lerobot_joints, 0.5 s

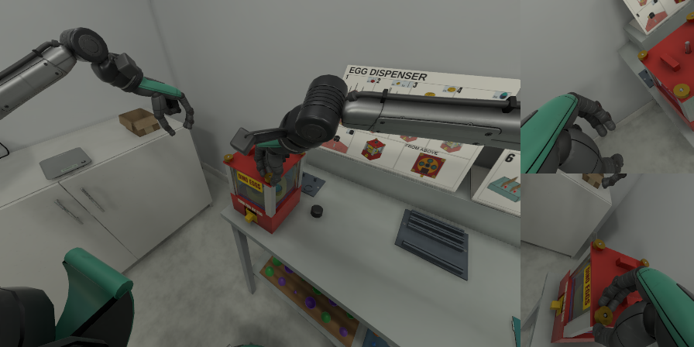R joints 107 13 -92 102 73 -58 46, 429 165 1023, 2 3 -100, 63 77 4, 23, tips 16 29 124, 23 66 125, 6 67 125, -10 41 58, -22 41 51. L joints 120 94 -92 105 96 -73 -3, 458 439 1086, 0 -1 -100, -97 25 0, 31, tips 15 -24 125, 24 -70 125, 6 -70 125, -10 -41 66, -22 -39 59. Torso joints 247. Base. Head 25 34. Camera 134 37 1308, 68 35 -65, 42 -91 -5
{"right_j1.pos": 107.4, "right_j2.pos": 13.3, "right_j3.pos": -91.9, "right_j4.pos": 101.9, "right_j5.pos": 73.3, "right_j6.pos": -58.2, "right_j7.pos": 45.6, "right_grip.pos": 24, "right_thumb_x.pos": 15.8, "right_thumb_y.pos": 28.6, "right_thumb_z.pos": 124.0, "right_index_x.pos": 23.5, "right_index_y.pos": 65.8, "right_index_z.pos": 124.7, "right_middle_x.pos": 6.2, "right_middle_y.pos": 66.9, "right_middle_z.pos": 124.8, "right_ring_x.pos": -9.5, "right_ring_y.pos": 40.9, "right_ring_z.pos": 57.6, "right_little_x.pos": -21.5, "right_little_y.pos": 41.4, "right_little_z.pos": 51.4, "left_j1.pos": 119.7, "left_j2.pos": 94.2, "left_j3.pos": -92.4, "left_j4.pos": 105.2, "left_j5.pos": 95.8, "left_j6.pos": -72.7, "left_j7.pos": -2.6, "left_grip.pos": 33, "left_thumb_x.pos": 15.1, "left_thumb_y.pos": -23.7, "left_thumb_z.pos": 124.5, "left_index_x.pos": 23.7, "left_index_y.pos": -70.2, "left_index_z.pos": 125.2, "left_middle_x.pos": 6.4, "left_middle_y.pos": -70.0, "left_middle_z.pos": 125.3, "left_ring_x.pos": -10.1, "left_ring_y.pos": -40.6, "left_ring_z.pos": 65.9, "left_little_x.pos": -21.6, "left_little_y.pos": -39.1, "left_little_z.pos": 59.4, "t1.pos": 247.2, "forward.pos": 0.0, "left.pos": 0.0, "turn_left.pos": 0.0, "pan.pos": 24.8, "tilt.pos": 34.3}

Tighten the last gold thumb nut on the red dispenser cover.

{"right_j1.pos": 95.6, "right_j2.pos": 10.2, "right_j3.pos": -80.3, "right_j4.pos": 82.5, "right_j5.pos": 108.3, "right_j6.pos": -65.0, "right_j7.pos": -36.4, "right_grip.pos": 20, "right_thumb_x.pos": 14.7, "right_thumb_y.pos": 32.1, "right_thumb_z.pos": 125.0, "right_index_x.pos": 23.5, "right_index_y.pos": 62.8, "right_index_z.pos": 125.7, "right_middle_x.pos": 6.2, "right_middle_y.pos": 68.1, "right_middle_z.pos": 125.9, "right_ring_x.pos": -9.5, "right_ring_y.pos": 39.9, "right_ring_z.pos": 65.6, "right_little_x.pos": -21.5, "right_little_y.pos": 39.4, "right_little_z.pos": 59.4, "left_j1.pos": 119.6, "left_j2.pos": 94.2, "left_j3.pos": -92.5, "left_j4.pos": 105.2, "left_j5.pos": 95.8, "left_j6.pos": -72.6, "left_j7.pos": -2.7, "left_grip.pos": 32, "left_thumb_x.pos": 15.0, "left_thumb_y.pos": -23.6, "left_thumb_z.pos": 124.5, "left_index_x.pos": 23.6, "left_index_y.pos": -70.5, "left_index_z.pos": 125.1, "left_middle_x.pos": 6.4, "left_middle_y.pos": -70.0, "left_middle_z.pos": 125.4, "left_ring_x.pos": -10.1, "left_ring_y.pos": -40.6, "left_ring_z.pos": 65.8, "left_little_x.pos": -21.1, "left_little_y.pos": -39.2, "left_little_z.pos": 59.1, "t1.pos": 248.0, "forward.pos": 0.0, "left.pos": 0.0, "turn_left.pos": 0.0, "pan.pos": 24.7, "tilt.pos": 34.3}
